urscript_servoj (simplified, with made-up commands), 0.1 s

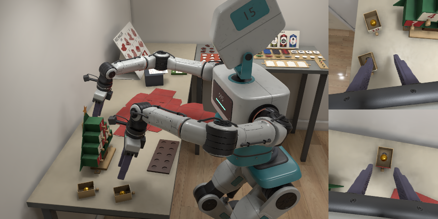R joints 96 38 -88 68 77 -84 50, 655 -308 864, 32 -11 -94, -33 -94 0, 56. L joints 114 30 -108 92 94 -71 53, 573 127 881, 34 -5 -94, -13 -99 1, 56. Torso joints 219. Base. Camera 587 1027 1649, -17 -85 -50, -98 21 -3
right: servoj([1.6779, 0.6571, -1.5437, 1.1932, 1.3486, -1.4645, 0.8753])
right: rq_move(144)
left: servoj([1.9850, 0.5261, -1.8935, 1.6002, 1.6469, -1.2370, 0.9336])
left: rq_move(144)
set_torso([0.219])
set_base([0.000, 0.000, 0.0000])

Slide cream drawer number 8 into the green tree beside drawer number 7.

right: servoj([1.6777, 0.6560, -1.5441, 1.1921, 1.3481, -1.4646, 0.8755])
left: servoj([2.0423, 0.6175, -1.9389, 1.7377, 1.6242, -1.2658, 1.0940])
set_base([0.000, 0.000, 0.0003])
